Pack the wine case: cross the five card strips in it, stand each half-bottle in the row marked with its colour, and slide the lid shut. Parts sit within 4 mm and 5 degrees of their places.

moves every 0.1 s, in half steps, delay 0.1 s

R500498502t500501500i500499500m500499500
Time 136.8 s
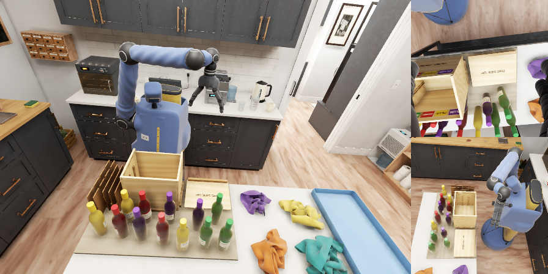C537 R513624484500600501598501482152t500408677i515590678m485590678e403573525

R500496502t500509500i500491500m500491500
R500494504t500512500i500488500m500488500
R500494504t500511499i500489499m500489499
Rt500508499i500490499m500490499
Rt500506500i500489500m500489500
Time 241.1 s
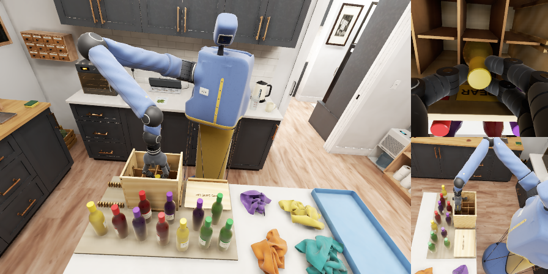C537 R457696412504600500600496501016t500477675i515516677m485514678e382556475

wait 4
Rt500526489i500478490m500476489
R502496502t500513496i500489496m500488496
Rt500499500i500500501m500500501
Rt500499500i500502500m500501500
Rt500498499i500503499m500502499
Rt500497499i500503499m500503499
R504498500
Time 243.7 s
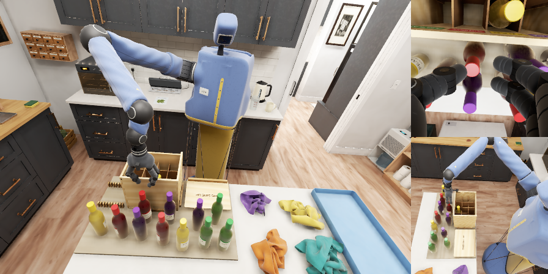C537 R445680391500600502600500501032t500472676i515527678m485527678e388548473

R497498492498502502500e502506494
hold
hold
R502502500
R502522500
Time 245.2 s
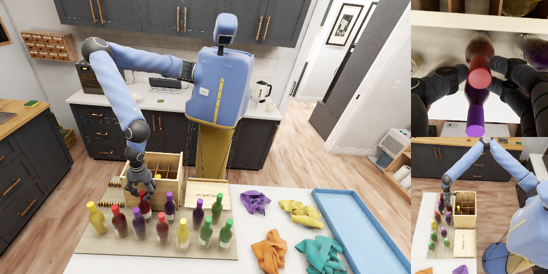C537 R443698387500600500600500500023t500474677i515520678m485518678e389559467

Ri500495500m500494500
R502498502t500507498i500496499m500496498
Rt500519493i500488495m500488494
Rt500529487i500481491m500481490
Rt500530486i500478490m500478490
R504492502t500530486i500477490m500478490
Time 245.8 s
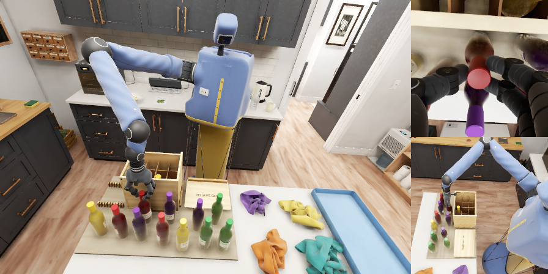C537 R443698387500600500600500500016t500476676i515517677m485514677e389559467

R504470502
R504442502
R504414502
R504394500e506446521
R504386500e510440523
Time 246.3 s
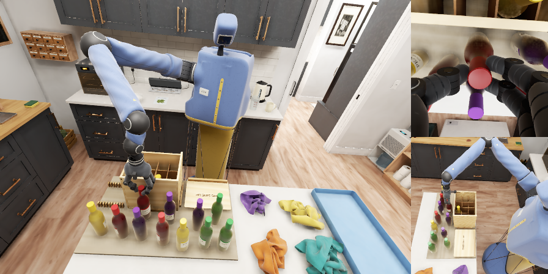C537 R443686387500600500600500500016t500477675i515517678m485514678e388554470

R504386500e512442521
R504392500e512448521
R504390500e514448521
R504390500e518448521
R504390502e521450520
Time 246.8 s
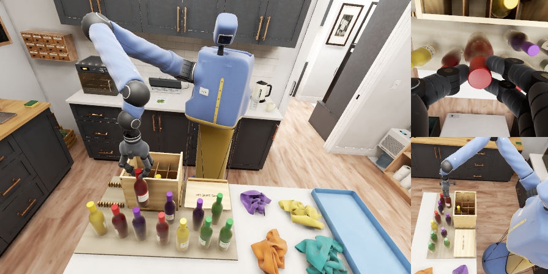C537 R443658387500600500600500500016t500477675i515517678m485514678e390538478

R504394504502498500500e521452520
R504396504e521454520
R503408510e516460521
R502426522e506468523
R499444536e494476530
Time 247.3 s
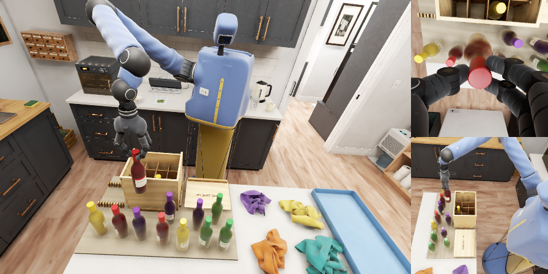C537 R443632388500600500600500501016t500477675i515517678m485514678e394524486

R496454548e483480537
R495468566502500498500e471488544
R494480578t500528487i500476489e458494551
R496492578500500498500e456502549
R497500570e461508543
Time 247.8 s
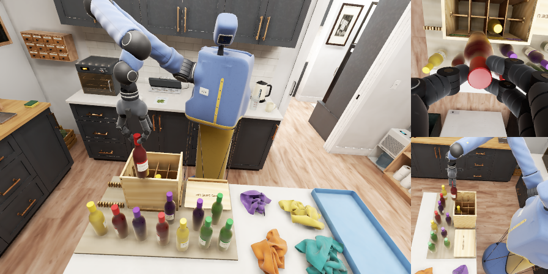C537 R441625404501600500600499501016t500477675i515517678m485514678e388519498

R500514554502500498500e468514528
R501526534e475520510
R501540516e480526496
R502556504e483532485
R504568496e486538475
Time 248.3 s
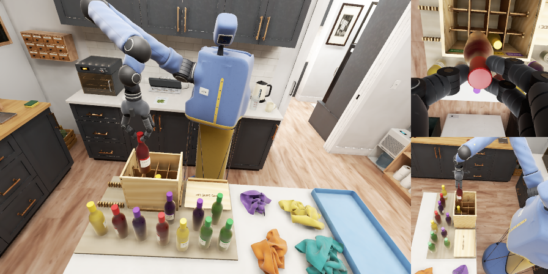C537 R440633414502600500600498501016t500477675i515517678m485514678e380522505

R503574492e486544469
R503560492e490538475
R504540496e493528481
R504516500e495516492
Re496506498
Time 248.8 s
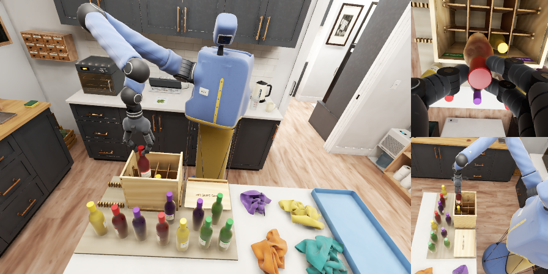C537 R440650412502600501600498501016t500477675i515517678m485514678e377531498

hold
hold
R504494500
R504498498
R502502496498500500500
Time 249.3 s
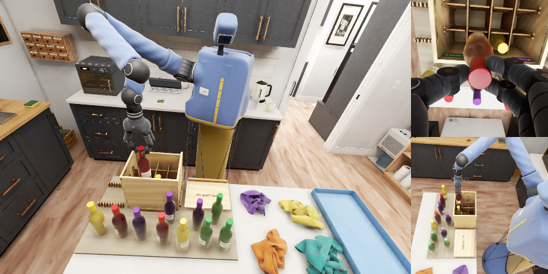C537 R440650412502600501600498501016t500477675i515517678m485514678e377531498

R502504496
R502502498
R504502500
R504504502
R504506502
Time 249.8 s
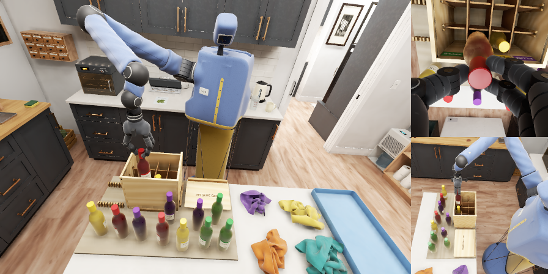C537 R440653411503600500600497501016t500477675i515517678m485514678e377533497

R502506502
R502504502i500475488
R504500502
hold
hold
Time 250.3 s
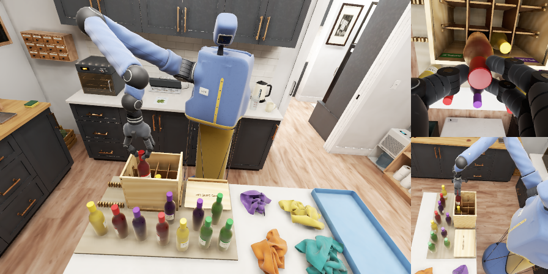C537 R440656411503600500600497501016t500477675i515517678m485514678e376535496

R504514502
R504538502e493526487
R502560500e491536481
R502570500e492542477
R504576502e490548475
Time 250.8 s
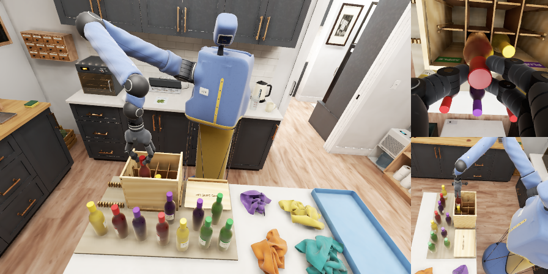C537 R440666411503600500600497501016t500477675i515517678m485514678e375539493

R504578502e490550475
R504576502e492550475
R504572502e492548479
R504560502e493544481
R502546502e493534487
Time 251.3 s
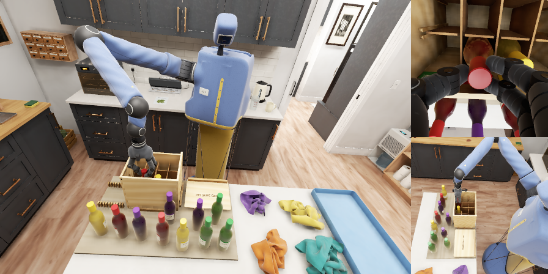C537 R440688412503600500600497501016t500477675i515517678m485514678e374551486

R502532502e495524492
R504522502e496520494
R504506502498500500500e498510498
Re496506502
hold
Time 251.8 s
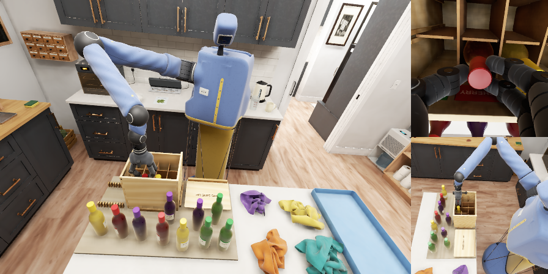C537 R440696412503600499600497501016t500477675i515517678m485514678e374557484

hold
R504496500
R504500500
R504504502
R502492502
R502492502
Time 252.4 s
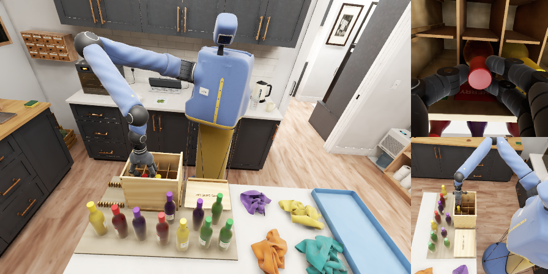C537 R440696411503600499600497501016t500477675i515517677m485514678e373557483

hold
R504494502
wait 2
R504498502t500517493i500484493m500486494
Rt500503499i500497499m500497499
Rt500499500i500501500m500501500
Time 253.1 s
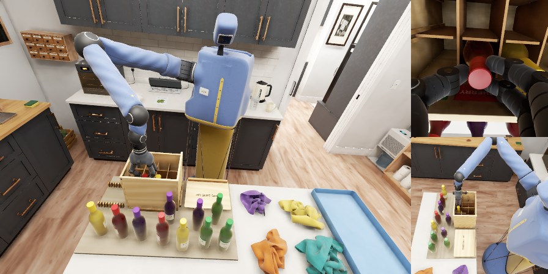C537 R441696412503600499600497501018t500476676i515518678m485514678e373558484

Rt500498500i500502500m500503500
Rt500497500i500503500m500503500
Rt500497500i500503500m500503500
Ri500503500m500503500
Rt500501500
R502486502t500503500
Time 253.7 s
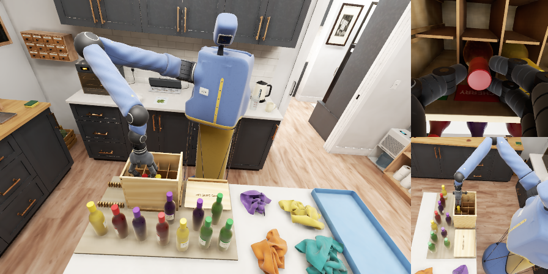C537 R441696412503600499600497501026t500472676i515522678m485519678e373558484

R502462500i500503500m500506500
R504436500t500499500i500504500m500507500
R504418500502500502500t500498501i500504500e509452517
R500416496504498504500
R496432480502492504500
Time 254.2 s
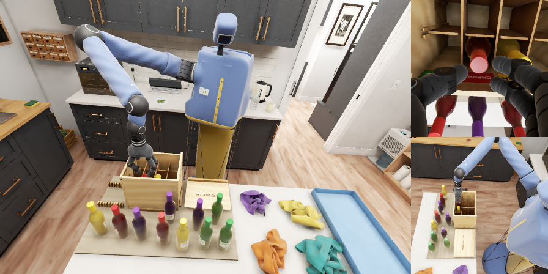C537 R440682411502600500600498501031t500473676i515526678m485526678e374551487

R487460461502484502500t500499500m500501500
R473488438502476502500e526494474
R466504421500468502500e533502464
R460508413500464502500e525520460
R460508415500464502500e515542459
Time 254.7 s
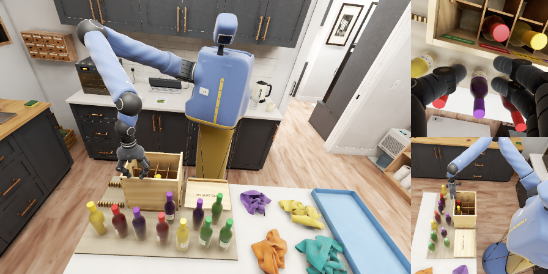C537 R433677396501600501597499522033t500472677i515527678m485527678e380545483

R460510415498464502500e521538455
R462512415498464502500e534526454
R462508415498464502500e532538452
R470508425498468502500e525544458
R476506446498478502500e522528470
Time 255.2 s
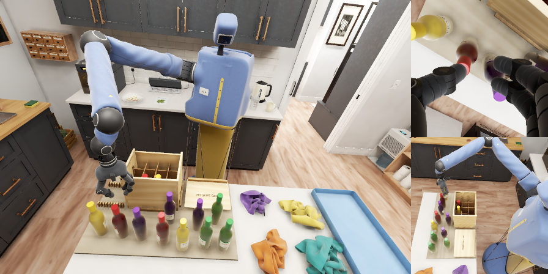C537 R422680373501600502585498553033t500472677i515527678m485527678e387553471

R486502467498486502500
R495498486
hold
hold
R502498502498500500500
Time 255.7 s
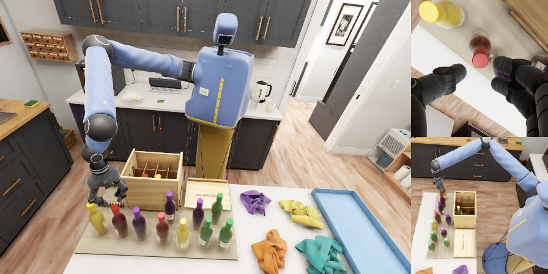C537 R419681366500600501580499561033t500472677i515527678m485527678e391556467

hold
hold
hold
R508518505
R510542505500498502500
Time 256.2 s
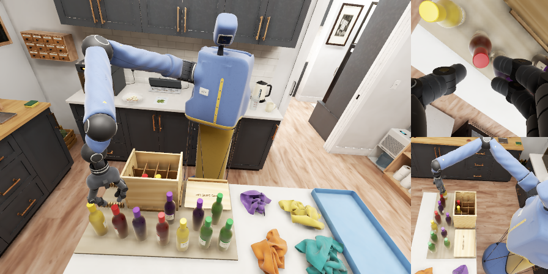C537 R419681366501600501580499561033t500472677i515527678m485527678e391557467

R508560505
R506560502t500504500i500496500m500496500
R504550502t500505500i500495500m500495500
R504536502t500505500m500495500
R504518502t500499500i500495500m500495500e496528494
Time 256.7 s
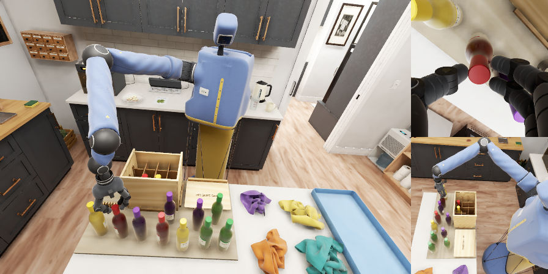C537 R420696367500600501579499561026t500475677i515523678m485523678e390565464

Ri500495500m500495500
Ri500495500m500495500
Ri500495500m500495500
Ri500495500m500495500
Ri500499500m500495500
Rt500506498i500496498m500496498
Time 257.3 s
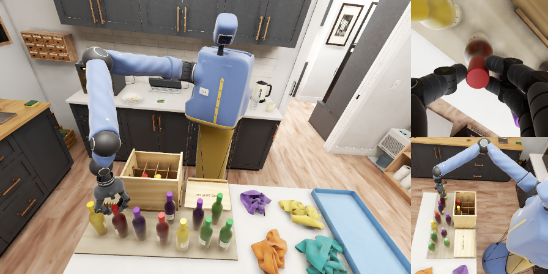C537 R420698367500600501579500561021t500472677i515516678m485515679e389568464

Rt500519494i500488495m500488495
Rt500524491i500483493m500484493
hold
R502492502t500522491i500482493m500483493
R502468502
R504438502500498500500t500523490i500481492m500482492
R506406500t500526489i500479491m500480491
R506386502500498500500t500529487i500477490m500478490
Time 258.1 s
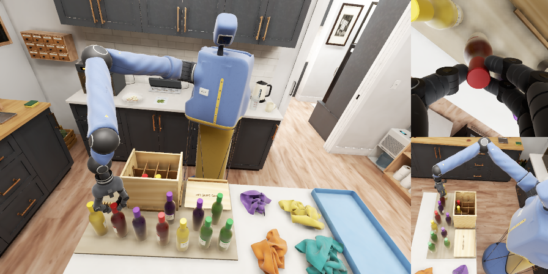C537 R419693366500600501579499562017t500475676i515515678m485514678e389565465

R504378502500498500500t500530486i500475489m500477489e517440511
R502382502500496500500e521440510
R502386500e523446508
R502384500502498500500e525448508
R504386500502496500500e530450506
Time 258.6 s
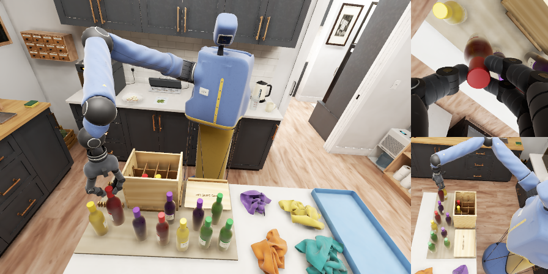C537 R420663366500600500577500564016t500476676i515515678m485514678e391548471

R504384502e532448506
R506390506500498502500e537438511
R509396513500498502500e541430515
R512414527502498500500e527446520
R515432539502496500500e508462525
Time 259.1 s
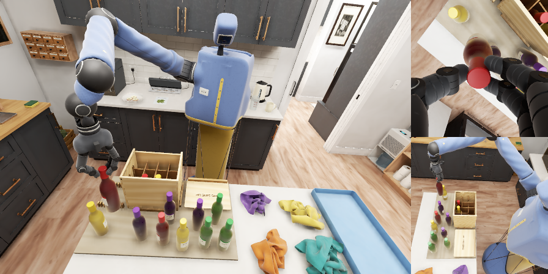C537 R420636367500600500575500566016t500476676i515515678m485514678e399531476

R518452554e487474533
R523464568500498500500e475478542
R530478584502498498500e466480552
R535486597502496498500e475466560
R538490605e473466564
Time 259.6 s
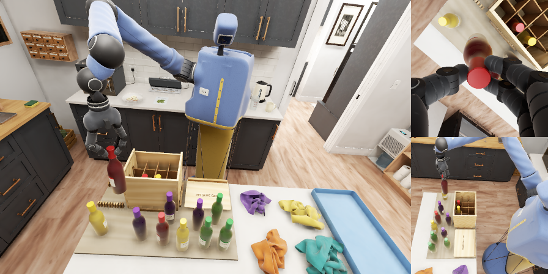C537 R425625383500600500574499568016t500476676i515515678m485514678e393521489

R540492607502498498500e465482562
R538494605502496498500e460494557
R536494601e460498553
R533496595502498498500e464500549
R531500589504498498500e469504544
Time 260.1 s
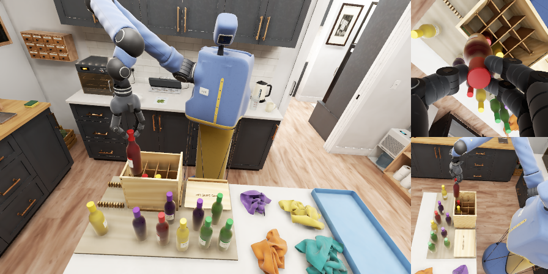C537 R434624411501600501572499570016t500476676i515515678m485514678e384515507

R527508570504498498500e474510530
R522520552502498498500e477514516
R516536533e478522502
R510552521e481530489
R505572510e480540478
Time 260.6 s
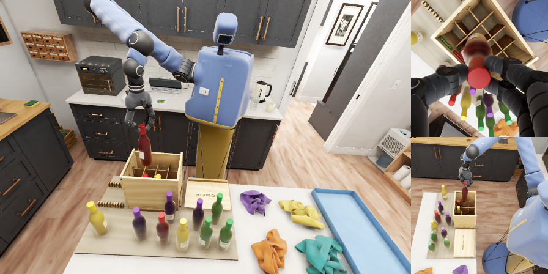C537 R440629428501600502571498571016t500476676i515515678m485514678e377517515

R504582504e478548470
R502566502e476554472
R504546502
R504518504
R506498504i500475487
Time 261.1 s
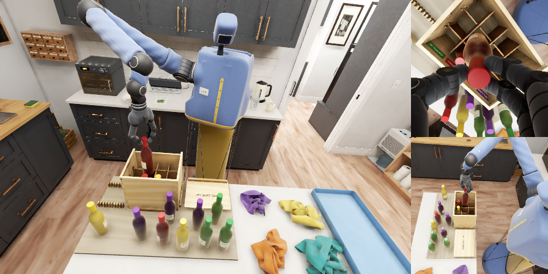C537 R440649429502600503571497571016t500476676i515515678m485514678e372528508

hold
hold
hold
R502500498
R502504498
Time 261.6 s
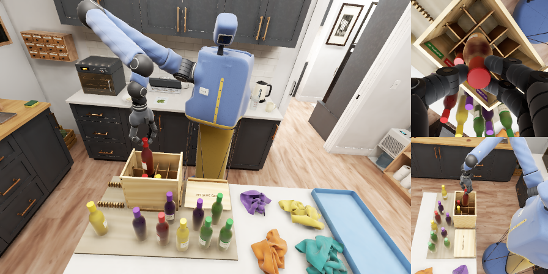C537 R440650429502600502571497571016t500476676i515515678m485514678e372529508

R504504500502500500500
R504504500
R504504500
R504504502
R504504502
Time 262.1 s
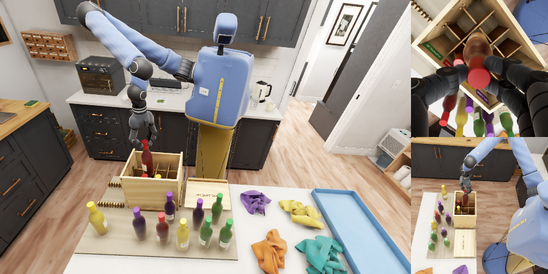C537 R440653429502600503571496571016t500476676i515515678m485514678e372531506

R504506502
R504504502
hold
hold
hold
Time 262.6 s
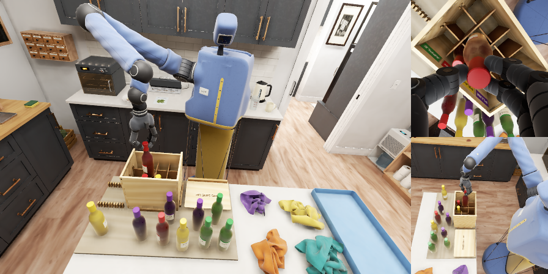C537 R440655429502600503571496571016t500476676i515515678m485514678e372532505

R502516502
R502540500
R502562500e492538477
R502572500e490542475
R504578502e490546473
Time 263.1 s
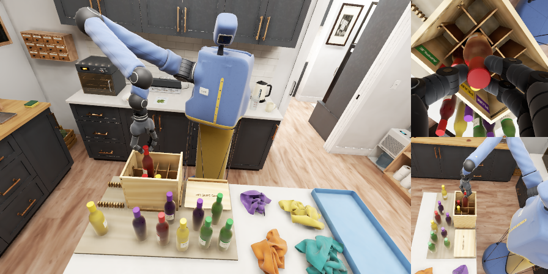C537 R440664429502600503571496571016t500476676i515515678m485514678e371537502

R504576502498500500500e490548475
R504576504e490550475
R504572504e490550477
R504560502e492544479
R502546500e493534485
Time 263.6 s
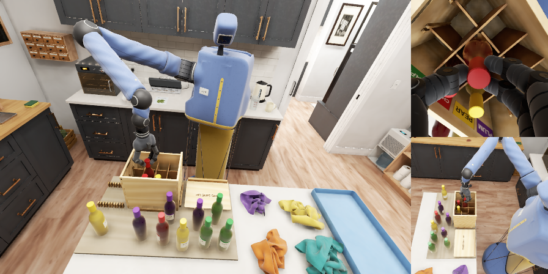C537 R440686429502600503571496571016t500476676i515515678m485514678e369549494

R502530500e495524492
R504522502e496520494
R504508502e496512498
Re496506502
hold
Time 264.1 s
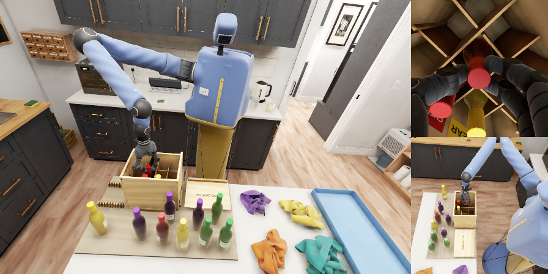C537 R440696429502600503571496571016t500476676i515515678m485514678e369555490

hold
R502494500
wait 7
Rt500527488i500475488m500478490
R502496502t500514495i500488495m500489496
Rt500499500i500500501m500500501
Rt500499500i500501500m500502500
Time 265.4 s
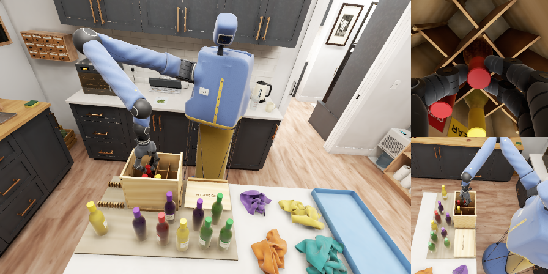C537 R440696429502600503571496571016t500476676i515515678m485514678e369555491

R504498500t500498500i500503500m500503500
Rt500497499i500503499m500503499
Ri500503499m500503499
Rt500499500i500503500
Rt500502500i500502500m500502500
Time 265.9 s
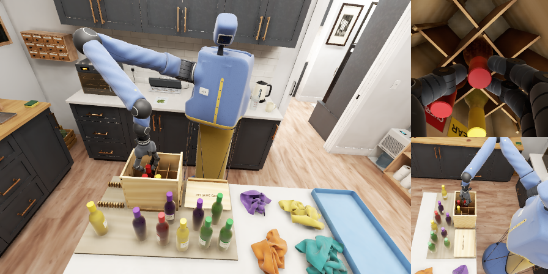C537 R440696429502600503571496571026t500471676i515520678m485519677e369555491

R504480502t500503500i500503500m500503500
R504456502t500502500i500504500m500506500
R504430502498498500500t500499501i500505500m500507501
R506414502498498502500e504450530
R518420497498498504500
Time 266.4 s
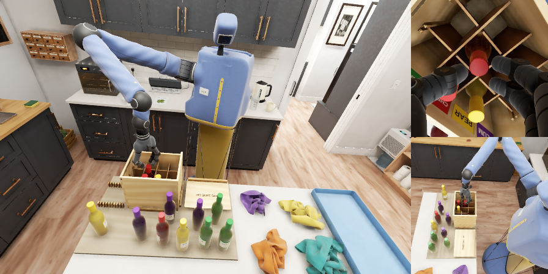C537 R440685429502600502570497571030t500473676i515525678m485525678e368551494

R539444489498494504500t500499500m500501500
R564474479500488502500
R587494468502484500500e555492436
R599504463500482500500e566496427
R603504464500480500500e570498427
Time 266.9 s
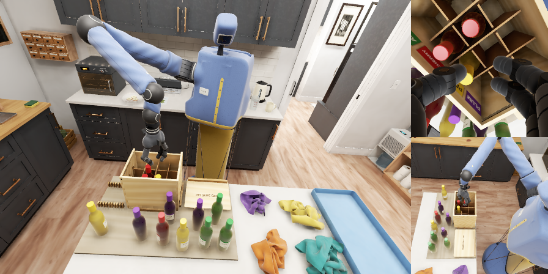C537 R455676423500600501563499578033t500472676i515527678m485527678e378542488

R605502466500480500500e569504431
R605502468498480500500e573506433
R603504466498480500500e575506437
R605504464498480498500e581508438
R603504464500482498500e578510444
